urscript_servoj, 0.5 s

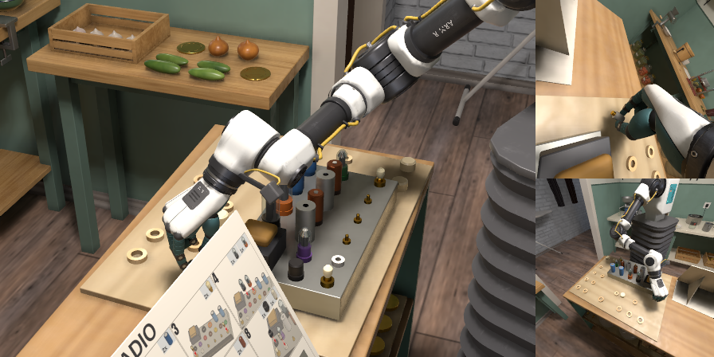R joints -13 45 101 21 -54 29, 395 -487 73, -3 -11 -99, 97 -26 0, 3, tips 17 34 124, 17 59 126, 6 45 63, -10 43 56, -22 42 51. Torso joints 458. Base. Camera 1069 303 882, -62 -58 -53, -68 73 0
servoj([-0.2292, 0.7851, 1.7660, 0.3615, -0.9405, 0.5067])
rq_move(247)
set_thumb([0.017, 0.034, 0.124])
set_index([0.017, 0.059, 0.126])
set_middle([0.006, 0.045, 0.063])
set_ring([-0.010, 0.043, 0.056])
set_little([-0.022, 0.042, 0.051])
set_torso([0.458])
set_base([0.000, 0.000, 0.0000])

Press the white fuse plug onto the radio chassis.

servoj([-0.1712, 0.6742, 1.6373, 0.2275, -0.9305, 0.5529])
rq_move(255)
set_thumb([0.019, 0.049, 0.119])
set_index([0.019, 0.044, 0.121])
set_ring([-0.010, 0.044, 0.055])
set_little([-0.021, 0.041, 0.052])
set_base([0.000, 0.000, 0.0001])
